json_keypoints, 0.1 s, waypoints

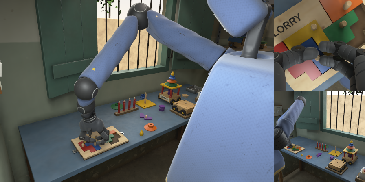R 577 197 26, 17 -27 -95, -69 -72 8, 0, tips 0 -13 159, 15 8 159, -15 11 159. Camera -105 616 619, 65 -66 -36, -70 -72 5
{"arm": {"points": [557.3, 229.8, 139.7, 584.3, 204.4, 25.1, 570.4, 190.0, 26.9], "thumb": [0.0, -13.4, 158.6], "index": [15.2, 7.7, 159.4], "middle": [-15.2, 10.6, 159.0]}}

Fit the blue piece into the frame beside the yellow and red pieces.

{"arm": {"points": [556.8, 230.3, 138.8, 586.2, 207.2, 24.0, 567.4, 187.7, 26.3], "thumb": [0.0, -17.6, 158.6], "index": [15.2, 11.9, 159.4], "middle": [-15.2, 15.0, 159.1]}}
